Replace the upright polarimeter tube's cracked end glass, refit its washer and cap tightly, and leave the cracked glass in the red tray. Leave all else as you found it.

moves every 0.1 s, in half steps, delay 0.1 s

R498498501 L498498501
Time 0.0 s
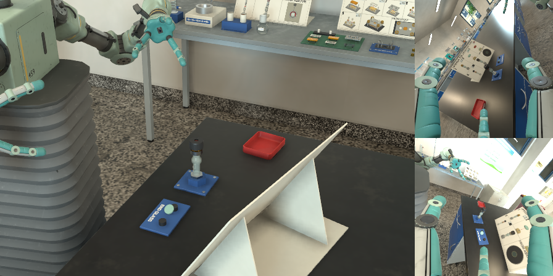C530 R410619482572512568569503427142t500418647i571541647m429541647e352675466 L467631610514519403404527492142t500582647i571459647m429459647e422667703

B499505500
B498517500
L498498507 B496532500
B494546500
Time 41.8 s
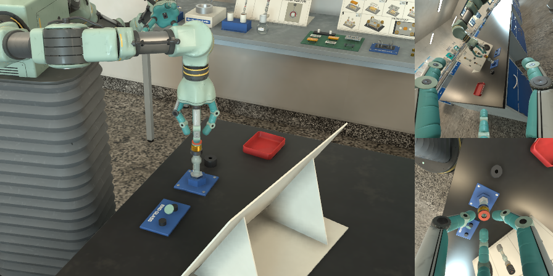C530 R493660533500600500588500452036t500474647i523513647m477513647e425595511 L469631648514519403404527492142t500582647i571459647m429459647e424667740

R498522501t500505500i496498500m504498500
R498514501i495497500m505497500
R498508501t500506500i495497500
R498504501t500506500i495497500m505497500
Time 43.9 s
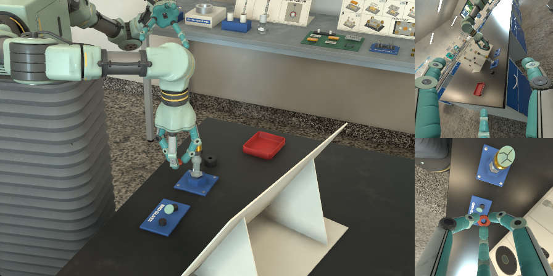C530 R480666505500600500577500437021t500482647i516509647m484509647e409600496 L469631648514519403404527492142t500582647i571459647m429459647e424667740

R463572430498518501500
R469560442498514501500
R477546457
R482532468
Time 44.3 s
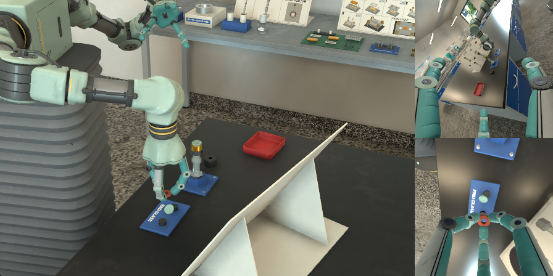C530 R474678493500600500571500430021t500482647i516509647m484509647e404606492 L469631648514519403404527492142t500582647i571459647m429459647e424667740

R488518481500502500500
hold
hold
R498498501
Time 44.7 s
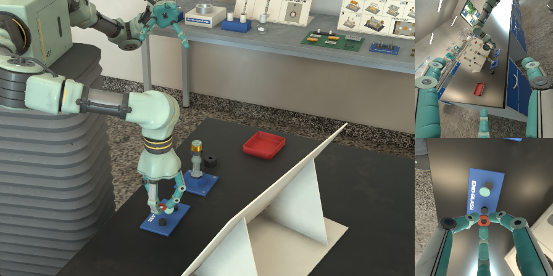C530 R473681490500600500570500429021t500482647i516509647m484509647e403608492 L469631648514519403404527492142t500582647i571459647m429459647e424667740

R498498501
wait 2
Ri496497498m505499498
hold
R499496504
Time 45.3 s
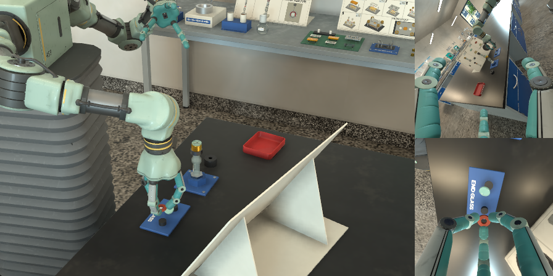C530 R473681489500600500570500429021t500482647i516509647m484510647e403608492 L469631648514519403404527492142t500582647i571459647m429459647e424667740

hold
hold
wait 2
R498506501i495498498m503497498
R499516502
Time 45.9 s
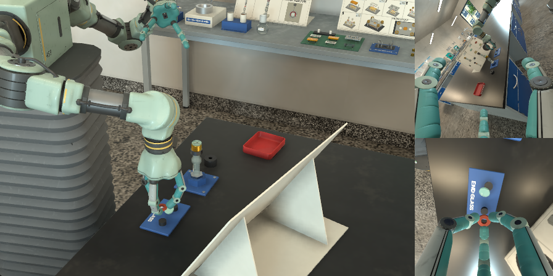C530 R473681490500600500570500429021t500482647i517509647m485510647e404608492 L469631648514519403404527492142t500582647i571459647m429459647e424667740

R499526502
R499530502
R499528502
R499526502
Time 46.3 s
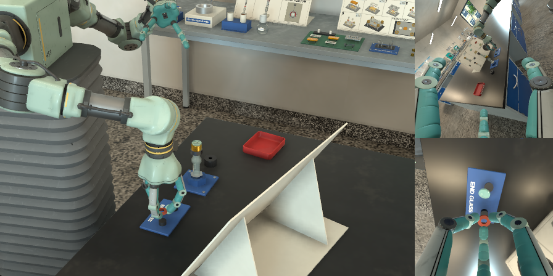C530 R473686490500600500570500429021t500482647i516509647m484509646e404610492 L469631648514519403404527492142t500582647i571459647m429459647e424667740

R499520502
R499516502
R499510502
R499506502t500503499i496498499m503499499
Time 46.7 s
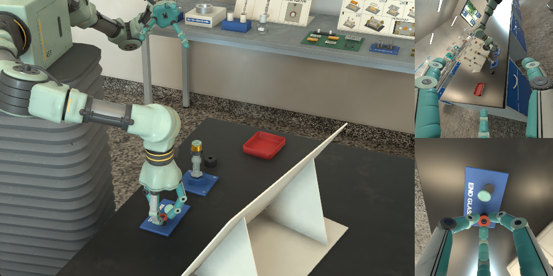C530 R473689490500600500570500429021t500482647i516509647m484509646e405612492 L469631648514519403404527492142t500582647i571459647m429459647e424667740

Rt500501500i499499500m501500500
Rt500499500i501500500m499500500
Rt500498500i502501500m498501500
Rt500496500i503502500m497501500
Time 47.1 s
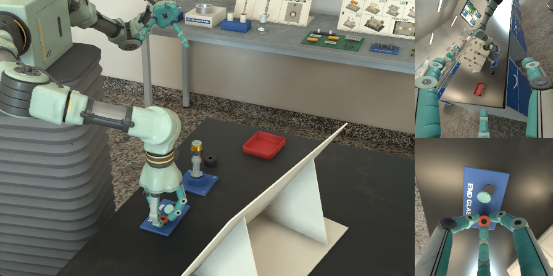C530 R473690490500600500570500429023t500481647i517510647m483510647e405612492 L469631648514519403404527492142t500582647i571459647m429459647e424667740

Rt500495500i504502500m496502500
Rt500494500i505503500m496503500
R498498501
Ri502501499
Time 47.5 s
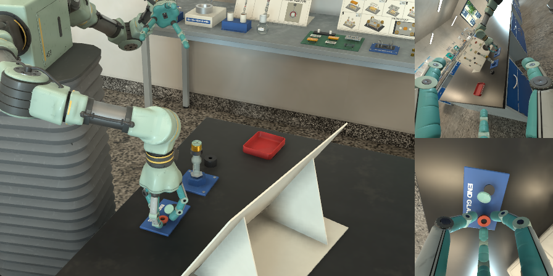C530 R473690490500600500570500429033t500475647i521512647m479512647e405612492 L469631648514519403404527492142t500582647i571459647m429459647e424667740

Rm499501500
R498490501
R496476501
R500452508500498500500
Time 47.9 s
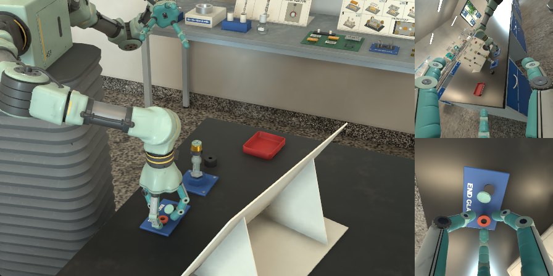C530 R473689490500600500570500429036t500474647i522513646m478513647e405612492 L469631648514519403404527492142t500582647i571459647m429459647e424667740

R505424517499494498500
R515404537500488500500
R526394561500484500500
R534394582500480500500
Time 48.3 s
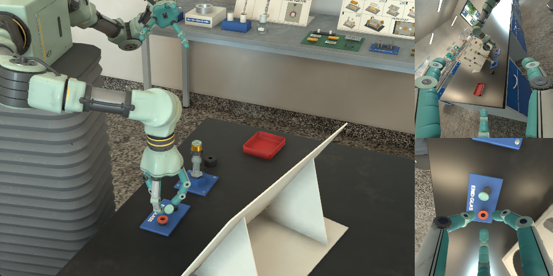C530 R475677495500600500573500432036t500474647i522513646m478513647e405605493 L469631648514519403404527492142t500582647i571459647m429459647e424667740

R539394593500478500500
R542402600500478500500
R544416608500478500500
R547438611500478500500
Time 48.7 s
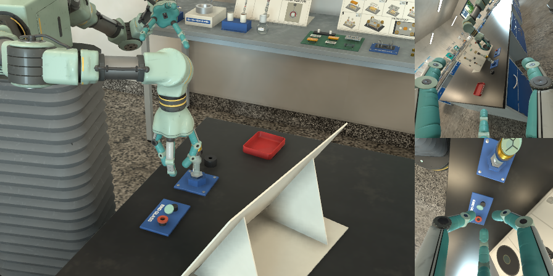C530 R482661510500600500581500441036t500474647i522513646m478513647e412597499 L469631648514519403404527492142t500582647i571459647m429459647e424667740

R547462611500480500500
R544482602500482500500
R536496587502486499500
R528502569
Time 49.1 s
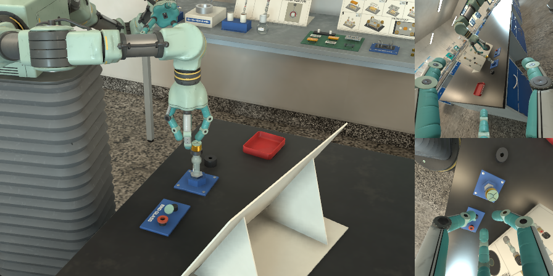C530 R490657527500600500587500450036t500474647i522513646m478513647e421593507 L469631648514519403404527492142t500582647i571459647m429459647e424667740

R518502549
R511500530500498500500
hold
R500498506
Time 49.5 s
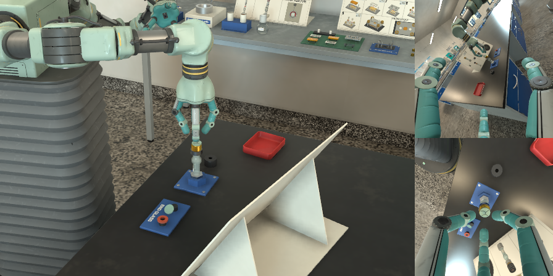C530 R492657533500600500588500452036t500474647i522513646m478513647e425594511 L469631648514519403404527492142t500582647i571459647m429459647e424667740

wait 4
R498498499
hold
hold
R498508499
R498516499
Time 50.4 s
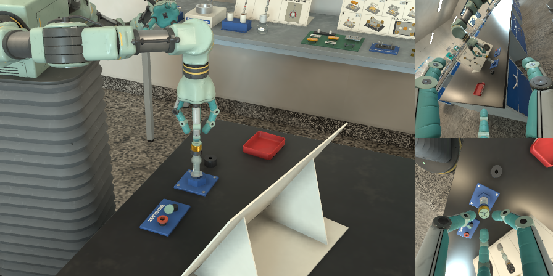C530 R493658533500600500588500452036t500474647i522513646m478513647e425594511 L469631648514519403404527492142t500582647i571459647m429459647e424667740

R498524501
R498528501
R499526502
R498522501t500506499i497498500m504497500
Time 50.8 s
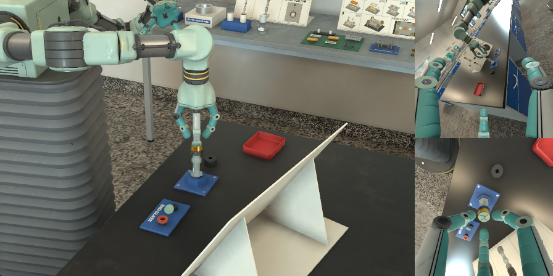C530 R493662533500600500588500452036t500474647i522513646m478513647e426596511 L469631648514519403404527492142t500582647i571459647m429459647e424667740

R496514501i496498500
R496510501t500506500i496498500m505497500
Rt500505500i496498500m505497500
Rt500504500i496498500m505497500
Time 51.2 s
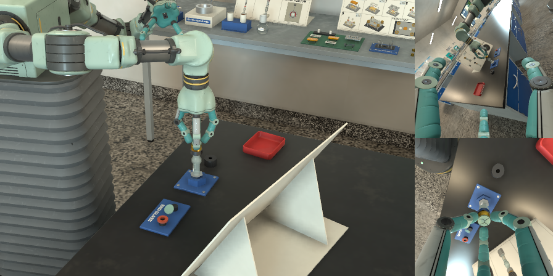C530 R493665533500600500588500452025t500481647i518511646m482510647e426598510 L469631648514519403404527492142t500582647i571459647m429459647e424667740

Rt500505500i496498500m505497500
Rt500501500i499499500m502499499
Rt500503498i496498498m505497497
Rt500503498
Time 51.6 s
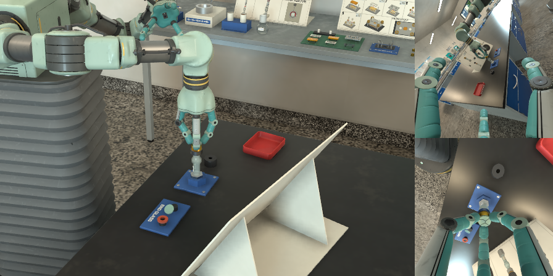C530 R492665533500600500588500452021t500482647i517510647m484509647e426598510 L469631648514519403404527492142t500582647i571459647m429459647e424667740

R498490501
R498474501
R512458511503504495500i496498498m504498498
R536450529504510486500
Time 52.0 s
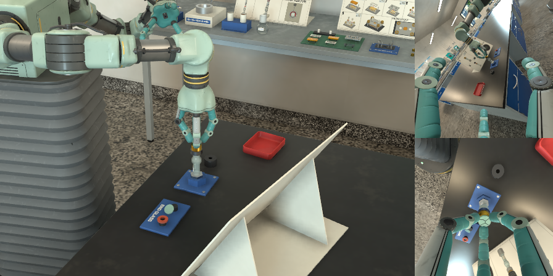C530 R493662534500600500588500452021t500483646i517510647m484509647e426596511 L469631648514519403404527492142t500582647i571459647m429459647e424667740

R561458553506518477500
R585476571508524471500
R597500584511530466500
R602524587512532461500
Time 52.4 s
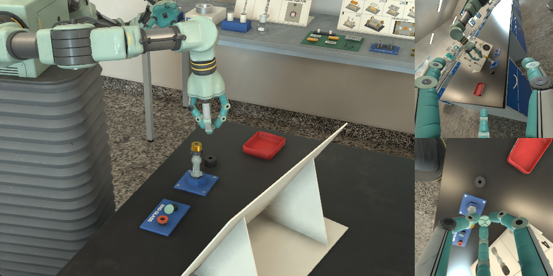C530 R505657543514599503581490442021t500483646i517510646m484509646e431597516 L469631648514519403404527492142t500582647i571459647m429459647e424667740

R600540587513534459500
R600554586513532459500
R597560584513532459500
R597564584513532459500
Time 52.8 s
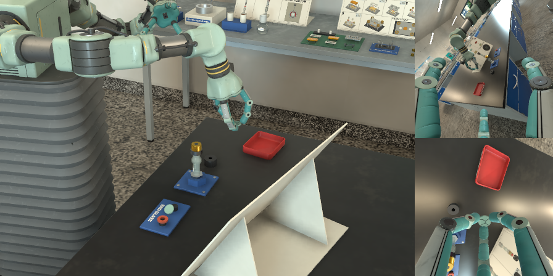C530 R522665557535593505566479428021t500483646i517510646m484509646e438606523 L469631648514519403404527492142t500582647i571459647m429459647e424667740

R593564583513532459500
R589562578512532461500
R579556571511528466500
R567548560509522472500
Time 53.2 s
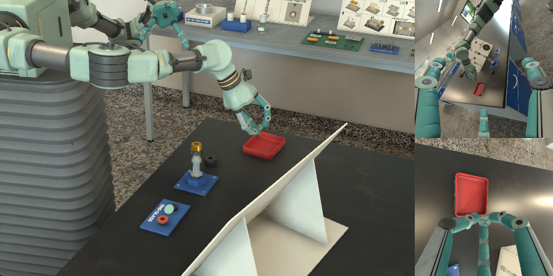C530 R538675570554584503547473416021t500483646i517510646m484509646e444617534 L469631648514519403404527492142t500582647i571459647m429459647e424667740

R551538546505514480500
R537526533502508487500
R522514519
R511506509
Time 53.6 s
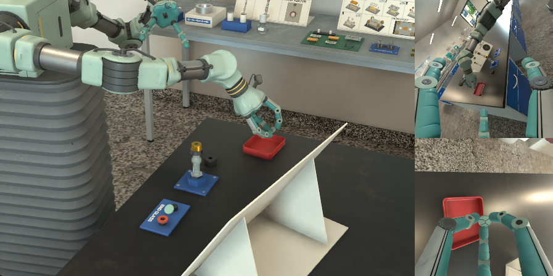C530 R545680577561579501539471413021t500483646i517510646m484509646e447622543 L469631648514519403404527492142t500582647i571459647m429459647e424667740

hold
hold
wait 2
R496506499
R494516502
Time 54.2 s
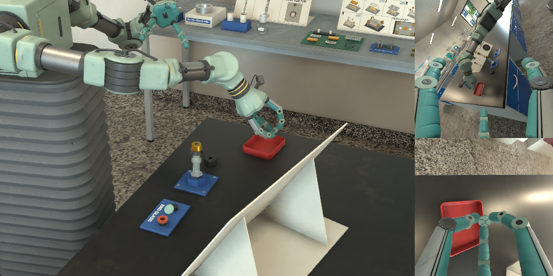C530 R546681577562579501539471413021t500483646i517510646m484509646e448623544 L469631648514519403404527492142t500582647i571459647m429459647e424667740

R494528502
R495532504
R495534504
R495530504
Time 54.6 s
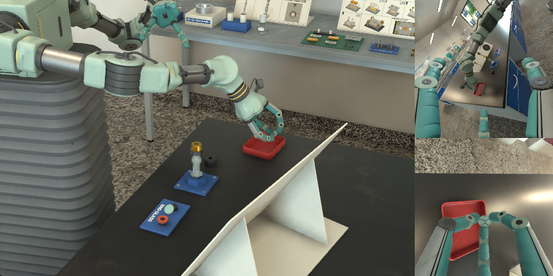C530 R546685578562579501539471413021t500483646i517510646m484509646e448626545 L469631648514519403404527492142t500582647i571459647m429459647e424667740

R495524504
R496518501
R496514501
R496508499i497498499m503498499
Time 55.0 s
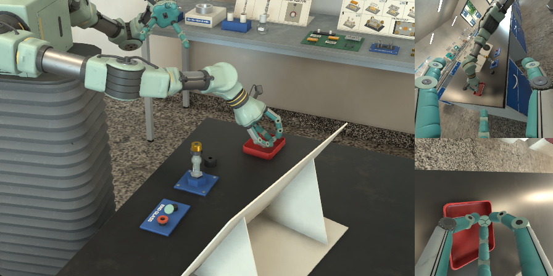C530 R546690579562579501539471413021t500483646i517510646m484509646e448629546 L469631648514519403404527492142t500582647i571459647m429459647e424667740

R496504499502500499500t500501500i499499500m501499500
Rt500499500i501500500m499500500
Rt500498500i502501500m498501500
Rt500496500i503502500m497502500
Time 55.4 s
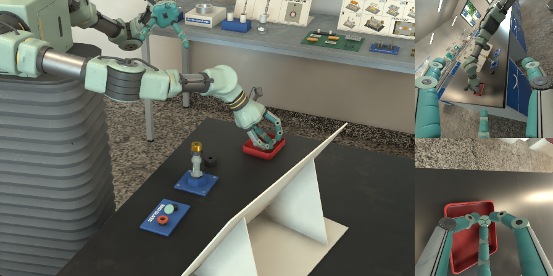C530 R546691579562579502539471412023t500482647i518510647m483509647e447629546 L469631648514519403404527492142t500582647i571459647m429459647e424667740

Rt500496500i503502500m497502500
Rt500496500i501501500m497502500
hold
hold
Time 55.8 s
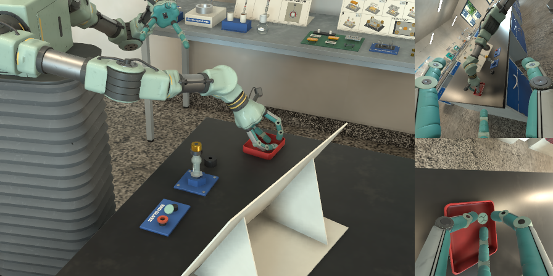C530 R546691579562579502539472412030t500477647i520511647m481511647e447629546 L469631648514519403404527492142t500582647i571459647m429459647e424667740

hold
hold
R495496497
hold
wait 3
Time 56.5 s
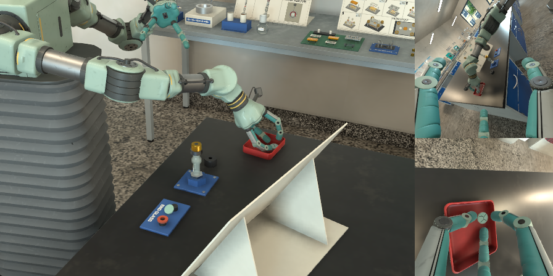C530 R546691579562579502539472412031t500477647i520511647m480512647e447629546 L469631648514519403404527492142t500582647i571459647m429459647e424667740

R498484499
R496468499
R493440496e502476491
R486416489501500502500
R470402469501500510500
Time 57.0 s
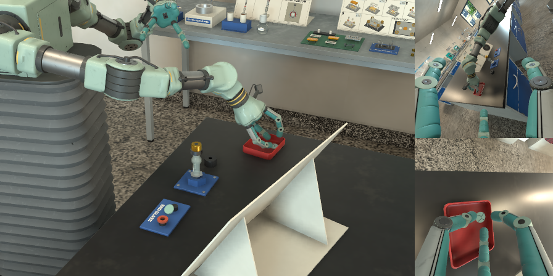C530 R545686578562579502539471412031t500477647i520511647m480512647e447626543 L469631648514519403404527492142t500582647i571459647m429459647e423667740

R453396447499500519500
R438400430500500527500
R430406424500500529500
R430414424500500529500
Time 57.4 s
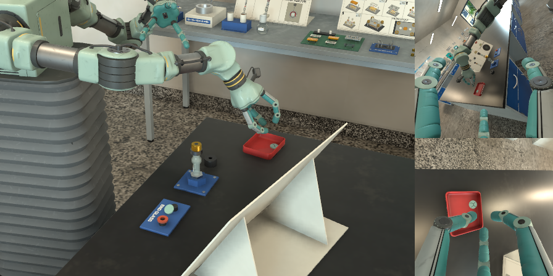C530 R539670570554584501541475412031t500477647i520511647m480512647e444613534 L469631648514519403404527492142t500582647i571459647m429459647e423667740

R434424430500500527500
R448440444500500523500
R462456461501500516500
R477474478
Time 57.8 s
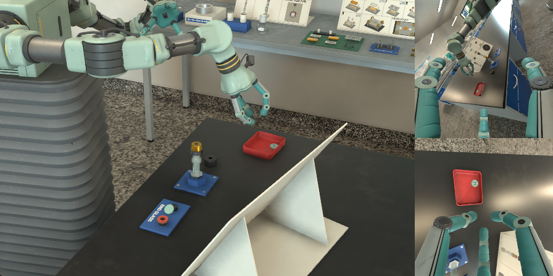C530 R529659560542591501544481412031t500477647i520511647m480512647e440604528 L469631648514519403404527492142t500582647i571459647m429459647e423667740

R488486487500500506500
hold
hold
hold
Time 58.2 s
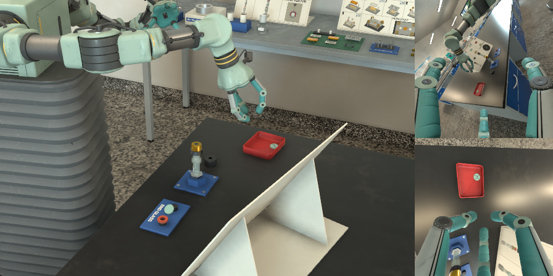C530 R527657558539592502545483412031t500477647i520511647m480512647e440603528 L469631648514519403404527492142t500582647i571459647m429459647e423667740

hold
Rt500497501i503502501m497502501
Rt500483504i515509504m485509504
Rt500465505i533519505m467519505
Rt500453501i543525500m457525500
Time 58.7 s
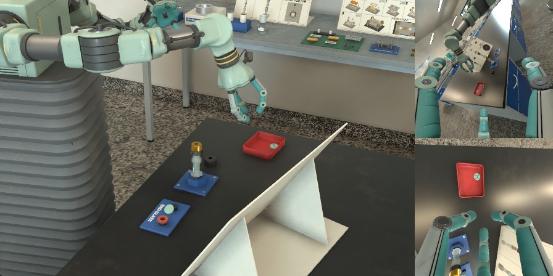C530 R527657558539592501545483412048t500467649i527516649m472516649e440603528 L469631648514519403404527492142t500582647i571459647m429459647e423667740

Rt500459497i538522496m462522496
Rt500475495
Rt500487496
Rt500494498
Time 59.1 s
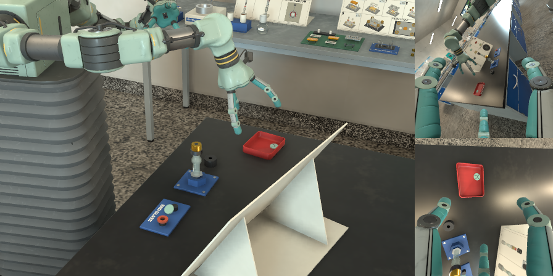C530 R527657558539592501545483412142t500421648i569540648m431540648e440603528 L469631648514519403404527492142t500582647i571459647m429459647e423667740

hold
Rt500499500
R490496495t500514500i493496500m507496500
R480494487t500513500i490494500m510494500
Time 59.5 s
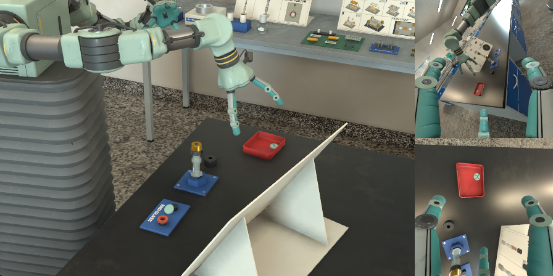C530 R527657558539592501545483412142t500417647i571541647m429541647e440603528 L469631648514519403404527492142t500582647i571459647m429459647e423667740

R461490472502504499500t500511499
R439490453507510502500t500507499i492495499m508495499
R423490437514520504500t500506500i491495499m508495499
R416492425521528508500t500506500i491495499m509495499
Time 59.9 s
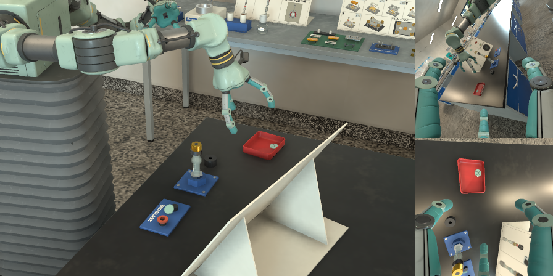C530 R521656553538592502542484411119t500433646i559534647m441534647e434602519 L469631648514519403404527492142t500582647i571459647m429459647e423667740

R415494416526534509500t500505500i490494500m510495500
R416498412528538511500t500506500i489494500m511494500
R418500411531540512500t500507500i489494500m511494500
R418500411531540512500t500508500i489494500m510494500
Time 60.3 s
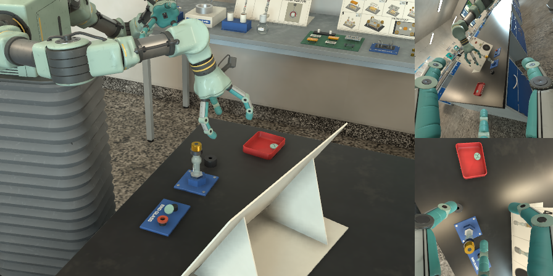C530 R508655540535593508526498403096t500440647i547527646m453527647e422603505 L469631648514519403404527492142t500582647i571459647m429459647e423667740

R418500411531540512500t500508500i489494495m510494496
R418498411531540512500t500508500i490494491m510494492
R418500411529540513500t500508500i489493487m511494488
R420502411529540513500t500511496i490494490m510494489
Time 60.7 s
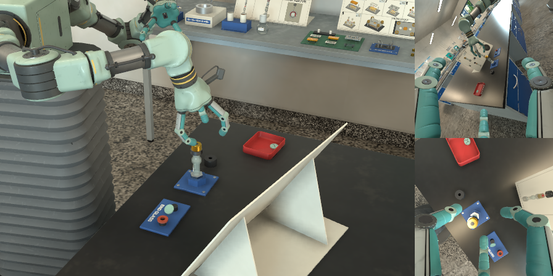C530 R496656526531594516503516401069t500449647i533519640m466520641e408606494 L469631648514519403404527492142t500582647i571459647m429459647e423667740

R423514414528540511500t500512492i490494494m510494493
R426532417530540510500t500512490i497498498m505497497
R437554427530540510500t500512489i496498499m504498499
R451578439529540513500t500510493i498499500m503498500
